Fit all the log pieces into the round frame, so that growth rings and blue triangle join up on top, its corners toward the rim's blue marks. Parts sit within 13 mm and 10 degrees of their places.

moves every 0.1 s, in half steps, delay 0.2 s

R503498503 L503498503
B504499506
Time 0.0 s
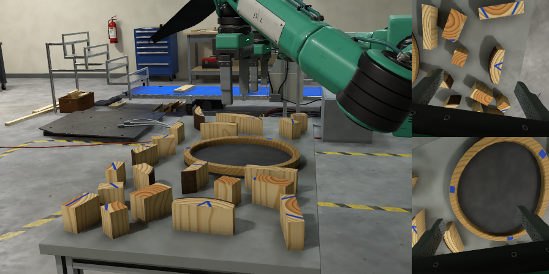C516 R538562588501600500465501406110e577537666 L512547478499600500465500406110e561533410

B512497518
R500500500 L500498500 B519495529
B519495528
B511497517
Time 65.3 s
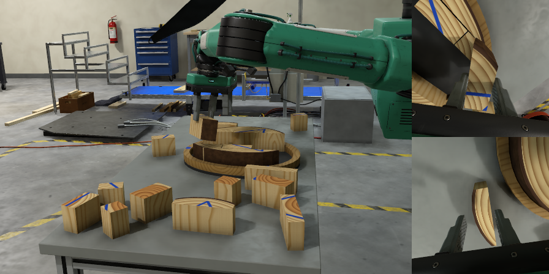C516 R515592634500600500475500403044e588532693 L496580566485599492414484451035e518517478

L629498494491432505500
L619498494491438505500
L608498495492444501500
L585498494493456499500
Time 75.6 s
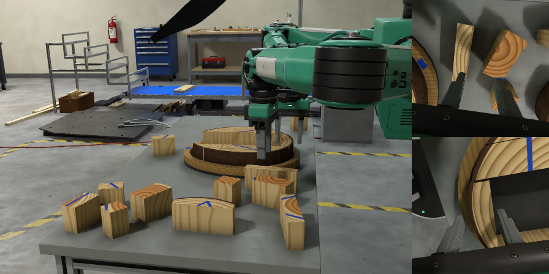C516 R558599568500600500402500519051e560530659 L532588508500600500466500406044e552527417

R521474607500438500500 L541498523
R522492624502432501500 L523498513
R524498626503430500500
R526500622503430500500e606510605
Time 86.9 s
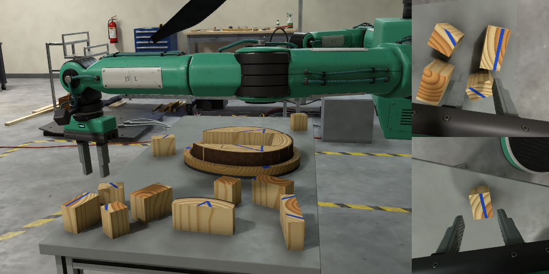C516 R583589661500600499517499401051e660536714 L433588480502600501411502546037e523532454

L485498490
hold
hold
hold
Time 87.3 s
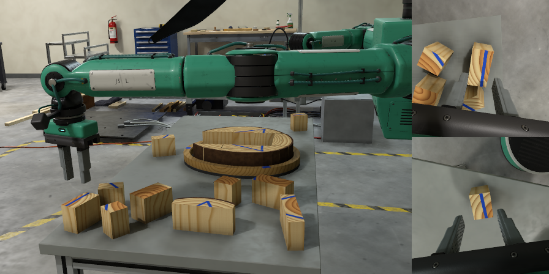C516 R583590661500600499517499401051e660536714 L427589474501600501412500548037e520533464

hold
hold
L503498503
L505498504
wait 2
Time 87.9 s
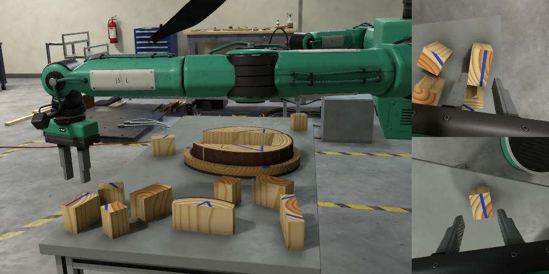C516 R583590661500600499517499401051e660536714 L427589475500600500412500548037e520533464

hold
L505512497500500500521
L507528495
L505540494
L503544497
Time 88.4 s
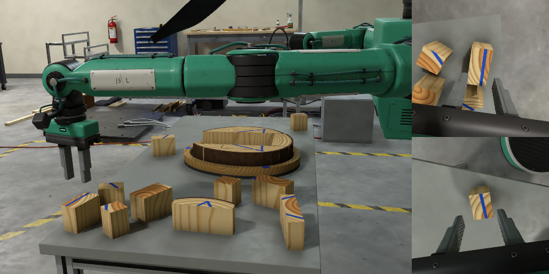C516 R584590661500600499517499401051e660536714 L427589475500600500412500548041e520534463

L503542500499498502500
L504534501
L504524501500500500500
L503514500
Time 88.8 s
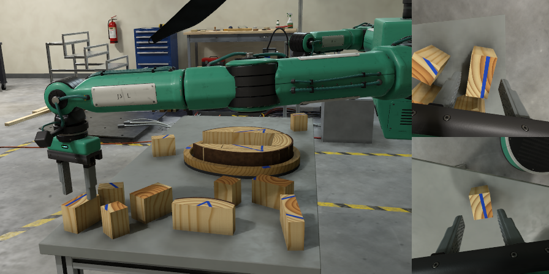C516 R583590661500600499517499401051e660536714 L427598474500600500412500547058e520538463

L503506500
hold
hold
hold
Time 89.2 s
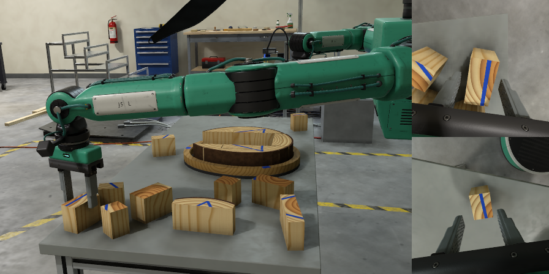C516 R583590661500600499517499401051e660536714 L427602474500600500412500547058e520540463

hold
hold
L504498498
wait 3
L503496500500500500460
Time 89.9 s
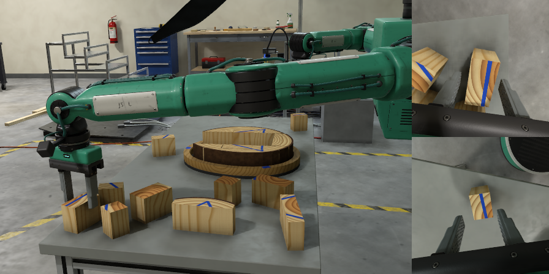C516 R583590661500600499517499401051e660536714 L427602474500600500412500547058e520540463

L503496500500500500460
L503498500500500500460
L503498500500500500490
L503488500500500500490
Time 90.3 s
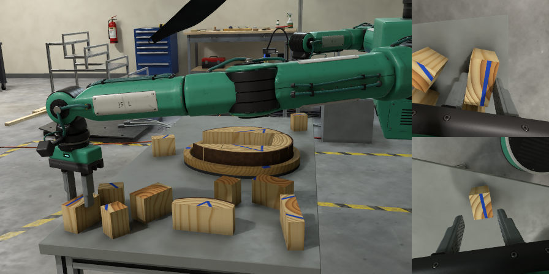C516 R583590661500600499517499401051e660536714 L427602474500600500412500547038e520540463

L503468500502500501490
Re496500499 L503440500e500468500
L504416498
L514408511498500499500
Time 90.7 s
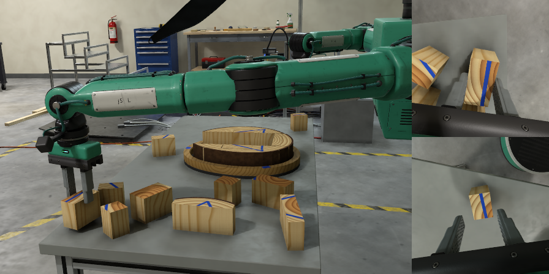C516 R583590661500600499517499401051e660536714 L427599474500600500412500547037e520539463

L531418528497498497500
L555440553498496496500
L581468574499494494500e526478446
L597488590498492493500e520486457
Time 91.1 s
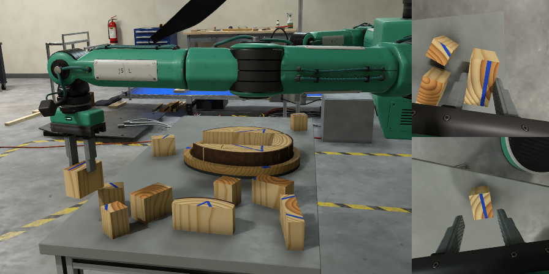C516 R583590661500600499517499401051e660536714 L431582478501600499411501546037e521530459

L602498597498492490500e514492473
L601498598498494490500e510496485
L602500599499494492500e502498494
L602500599499492492500e497500503
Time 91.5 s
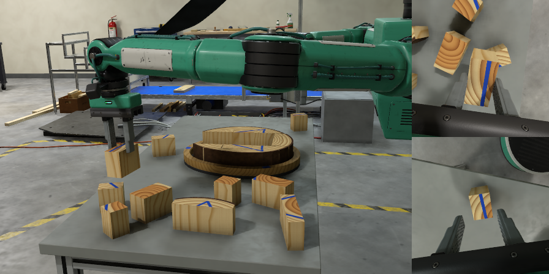C516 R584589661500600499517499401051e660536714 L450579496505600497409506542037e526527449

L602500599499492492500e494494513
L602500599496492492500
L601498598496492492500
L602498599499494492500
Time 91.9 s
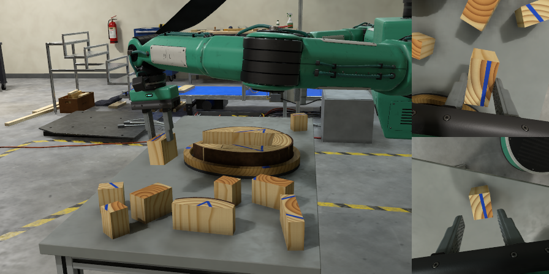C516 R584590661500600499517499401051e660536714 L471579516509599496408510537037e527525448

L601500598499494492500e479496545
L601500598499492492500e477492553
L602498599499492492500e476492561
L602498599499492492500e476498563
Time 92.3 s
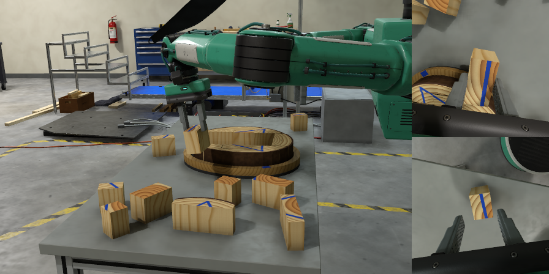C516 R583589661500600499517499401051e660536714 L491579536515599494407516532037e524525454

L602498599499492492500e476498573
L601500598499492492500e477498582
L601498598499494492500e480498584
L596498594499494492500e483498587
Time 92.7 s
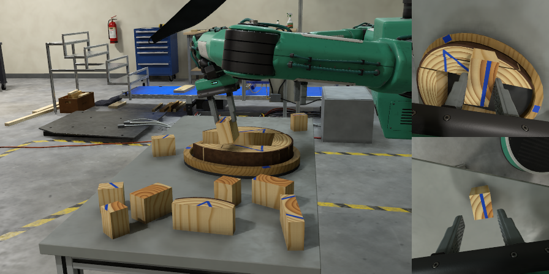C516 R584590661500600499517499401051e660536714 L512579557520598494406521526037e520523467

L588498585499494494500e487500582
L572498570499494494500e491500570
L556498551501496496500
L536498532
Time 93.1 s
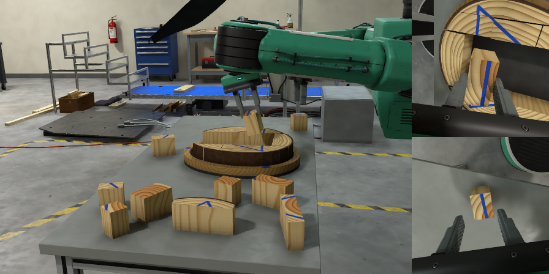C516 R584590661500600499517499401051e660536714 L531579576525597493406525522037e516522484

L517498514501498498500
hold
hold
hold
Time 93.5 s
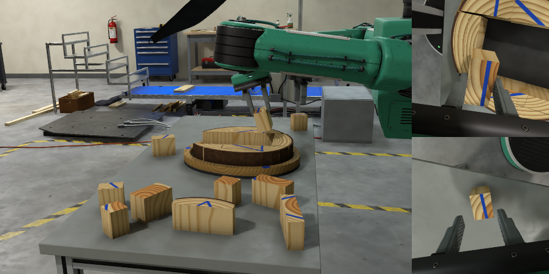C516 R584590661500600499517499401051e660536714 L538579582527596494406527520037e516522492

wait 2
L500500497
hold
L501498496
hold
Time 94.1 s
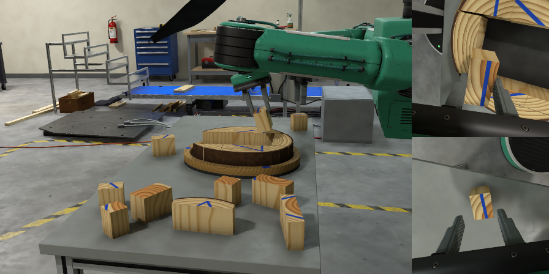C516 R584590661500600499517499401051e660536714 L537580582527596494406527520037e516522492

hold
R499514494503500500508 L501508498
R498530493503502500500 L501520498500502500500
R498542493 L501540496
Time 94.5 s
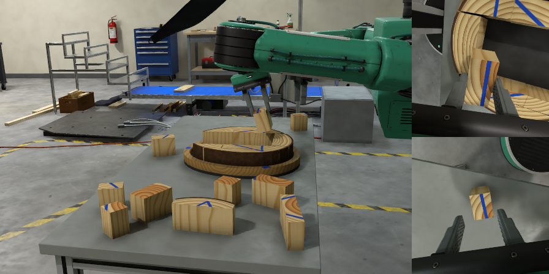C516 R584590661500600499517499401051e660536714 L537579581527596494406527520037e516522492

R501544496 L501556496
R503540497 L503562497e496532505
R501532498 L504556498e498524506
R501522498 L504540498
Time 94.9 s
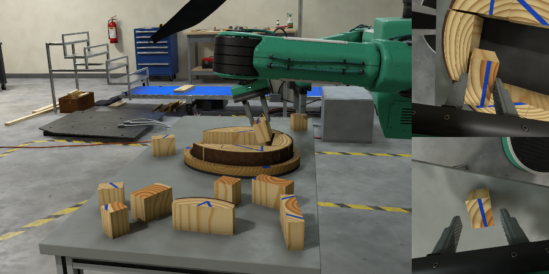C516 R583599660501600500516500401059e658537714 L537589581527596494406528521037e515527492

R501516498 L504528498
L504516498
L504510498
L503508500
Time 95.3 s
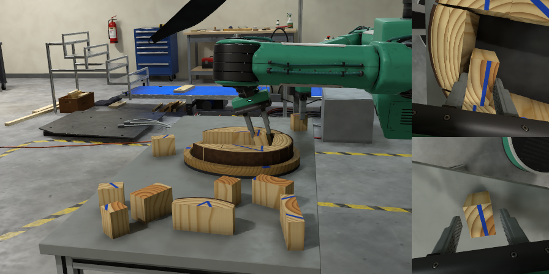C516 R583604660500600500516500401059e658538714 L538598581527596494406527521037e515531493

L503508500
hold
hold
R501498498500500500460 L501500498500500500514
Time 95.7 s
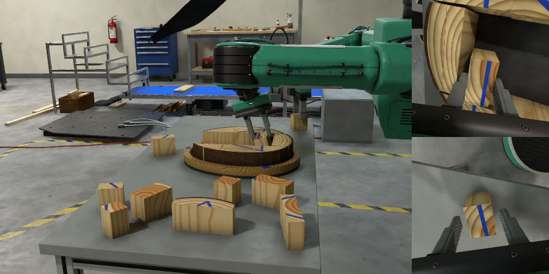C516 R583604660500600500516500401059e658538714 L538599582527596494406527521037e515532493

R501498498500500500460
R503498497500500500460
hold
L501498496
R501498498500500500460
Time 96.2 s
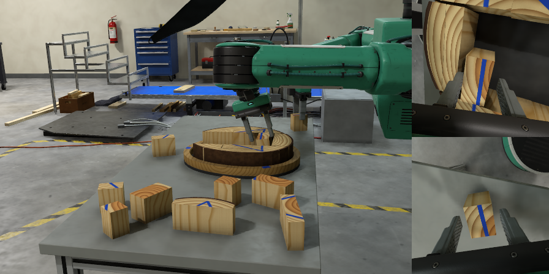C516 R583604660500600500516500401059e658538714 L538600582527596494406527521051e515533494

R501496498500500500490 L500496497
R501478498502500501490 L501478498
R500456497503502500490 L499458494500496500500
R498426490503514500500 L483444473500476503500
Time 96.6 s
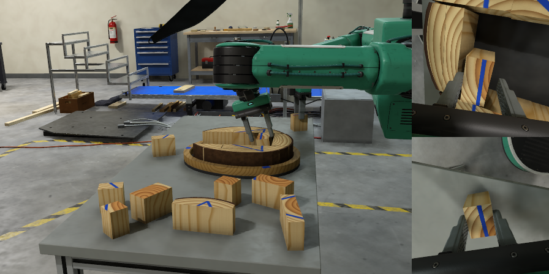C516 R583604660501600500516500401037e658538714 L538599582527596494406527521051e515532493

R492408481503528500500e470476502 L462446448501454506500e510462425
R477412450506544499500e423468502 L441464421499436507500
R461430419508554499500e372458496 L428484405498424509500
R449462398508560499500e341462483 L419496397496420507500
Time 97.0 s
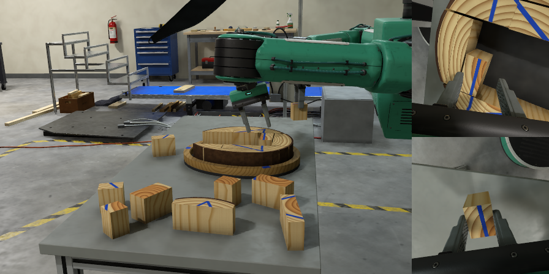C516 R582591659500600502506502400037e656535714 L534590577525597498403525505051e516527485

R445484390507560498500e330462464 L419500397496420507500
R448496387505562497500e332468450 L422498397496420507500
R449496386505562497500e340470436 L423498395494420508500
R449498386505562497500e350476424 L423498393492418506500
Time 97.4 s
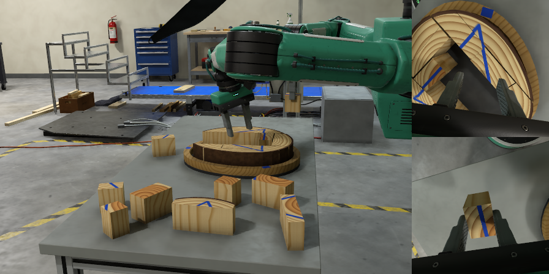C516 R573581640504600508466509406037e626527711 L517588557518598509414520452051e522523460

R447500384505560497500e362480416 L420500393491418505500
R448500387504560495500e379484408 L421500394492420504500
R448498387504560495500e393486407 L421498394492420504500
R448498387502562494500e405490404 L424498394490420502500
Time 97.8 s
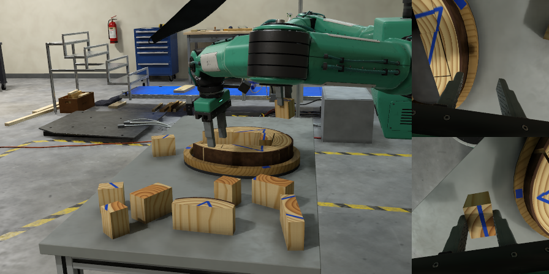C516 R561581617511599510430515431037e594521696 L501588535507599512455514412051e531523442

R449498386501562493500e417494403 L424498394489420501500
R448498387501562493500 L424498394488420498500
R448498390501560493500 L426498395491420498500
R452498398499556494500 L432498403491426498500
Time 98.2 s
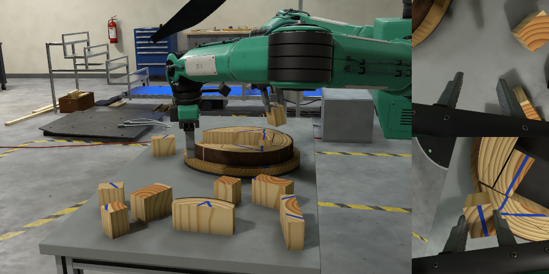C516 R550581593520598507408521468037e573518676 L484588513500600508512508401051e537523433

R457498408497550495500 L442498413491434498500
R466498428498540496500 L454496434494448498500
R477498450497530497500 L468496453496464499500e494496508
R488498477498516499500 L485496477497482500500
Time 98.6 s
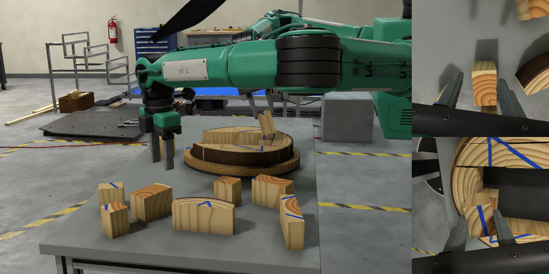C516 R539581571526596499404527506037e561519658 L469588492500600502561502421051e539524430

R497498495
hold
L503498503500500500500
hold
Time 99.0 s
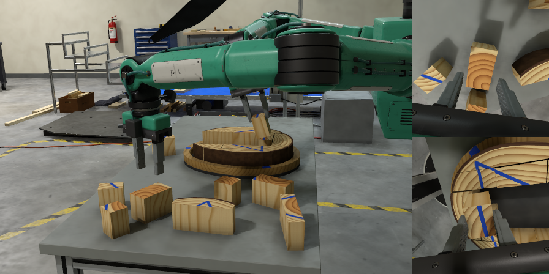C516 R536581564528596494406528519037e558520652 L464588486500600500574500432051e539523430

hold
R503496503 L503496503
R503496505 L503496505
hold
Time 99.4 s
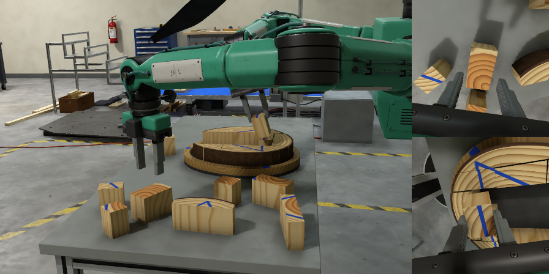C516 R536581564528596494406528519037e558520652 L464588486500600500574500432051e539523430

hold
hold
R506508502500502500500 L503514497499500502517
R507520504500504500500 L502530494
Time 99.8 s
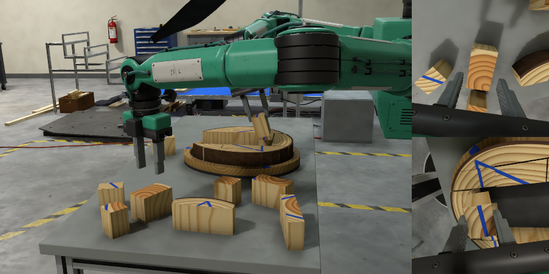C516 R536581565528596494406528519037e559520653 L464588486500600500574500432051e539523431

R507542504e497518500 L501542496
R503556503 L500544497
R502562501 L501542498
R503556500 L501534498
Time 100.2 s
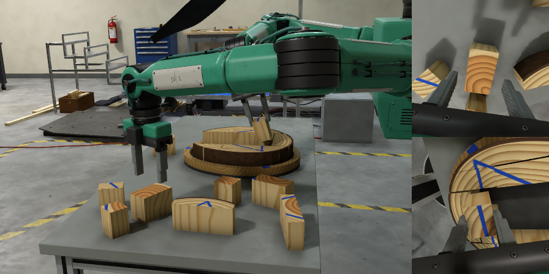C516 R536585565528596494406528521037e559522653 L464594485500600500574500432068e539526430

R504542501 L503522500
R504528501 L502514501
R503516500 L503506503
R504510498
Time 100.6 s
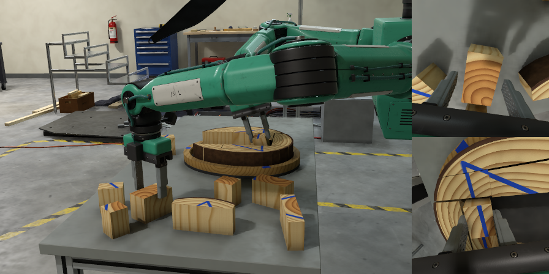C516 R537597565528596494406529521037e558528653 L464602485500600500574500432068e538529431

R503508500
R504506501
R503504503
hold
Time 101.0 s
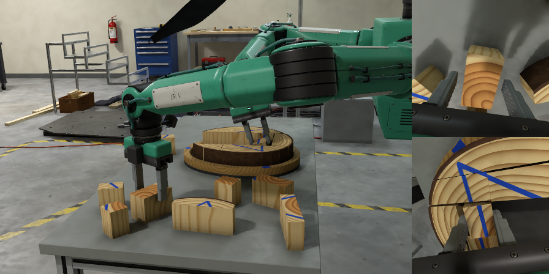C516 R537600565528596494406528521037e557530653 L464603485500600500574500432068e538529431

hold
R502498501
hold
hold
hold
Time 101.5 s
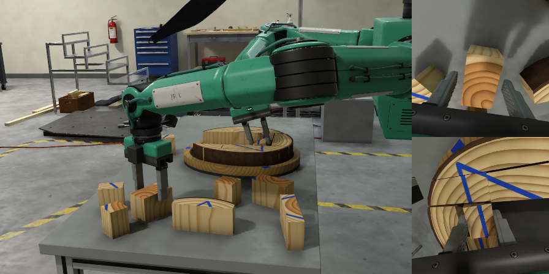C516 R537601565528596494406528521037e557530653 L464603485500600500574500432068e538529431

R504498501500500500514 L503496500500498500460
L503496500500498500460
L502498501500500500460
R502498501 L503498503499500502490
R502492501 L503490503499500502490
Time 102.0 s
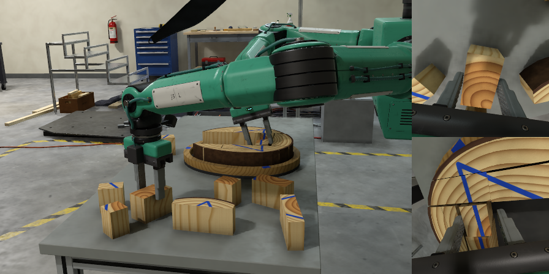C516 R537601565528596494406528521051e557530653 L464603485500600500574500433048e538529431

R502474501 L502470501500500500490
R494456511500504503500 L502442504502510501500
R473444532501516506500 L510408513503532503500
R449446562502526507500 L523394535505556504500e507468498
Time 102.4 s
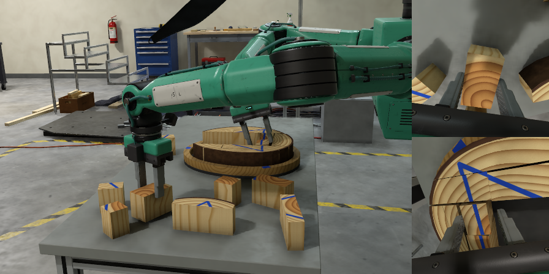C516 R537599565528596494406529521051e557529653 L464601485500600500574500433047e538528431

R427468585502534507500 L543412571507576504500e502472504
R414488598504538508500 L560444601507588504500e493482512
R409498601504540508500 L571474615509592502500e484494520
R409498601505540509500 L576490619510592500500e477498528
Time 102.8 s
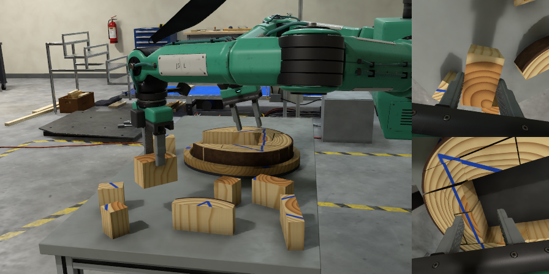C516 R527589575522597491410524536051e562523660 L468582492498600504546504411047e540523429

R411500603507540511500 L579498622513592497500e470502537
R412500601508540509500 L579498622511590496500e462500549
R411498603508540509500 L580498620511592496500e457504558
R411498603506538508500 L580498620509592495500e453506570
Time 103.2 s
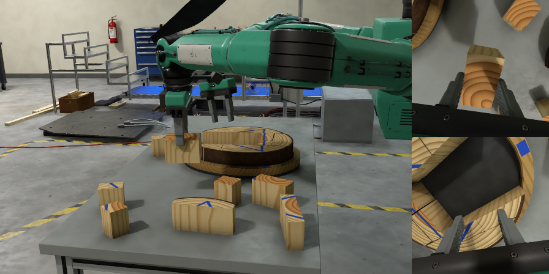C516 R508589596514598489423518561051e566523668 L483579516501599510481511402047e536522434

R412498601506538508500 L580498617509590492500e450504583
R413500602509540508500 L580498617508590491500e449502597
R413500602511540506500 L580496614505590491500e450504609
R416500599511538506500 L578496610505590491500e455506615
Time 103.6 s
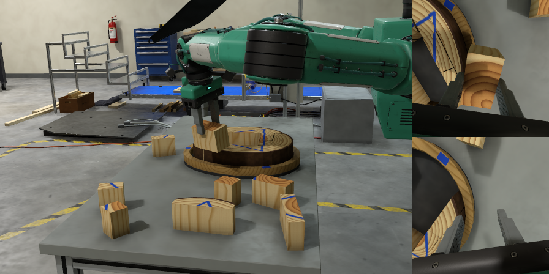C516 R489589618506599491443511581051e567523669 L499579540513598512426518436047e527522448

R422500592509536505500 L571496602505582491500e462510616
R434498578509530505500 L561498586502570491500e472506606
R449498559507522504500 L546498564499554494500
R467498537506516502500 L533498542500536497500
